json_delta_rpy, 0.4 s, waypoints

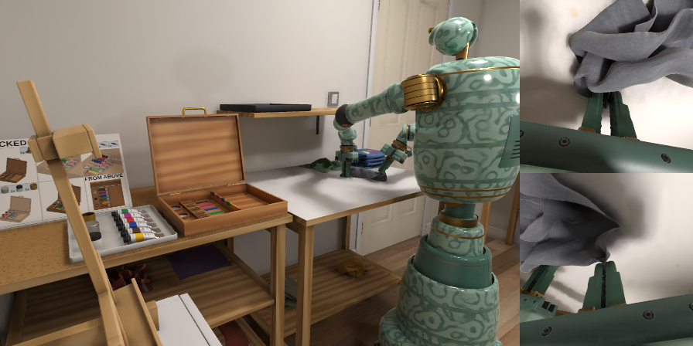R 376 -22 61, 29 42 -86, -95 0 -31, 2. L 537 45 14, -3 0 -100, -100 -7 3, 11. Base. Camera -580 1245 397, 83 -51 -23, -52 -85 0

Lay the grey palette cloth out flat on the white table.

{"right": {"position": {"x": 0.7, "y": -0.1, "z": -0.2}, "grip": 0.03}, "left": {"position": {"x": 2.8, "y": 0.1, "z": -2.5}, "rotation": {"roll": 0.0, "pitch": 0.7, "yaw": -0.2}, "grip": 0.04}, "base": {"forward": 0.3, "left": 0.0, "turn_left": 0.0}}
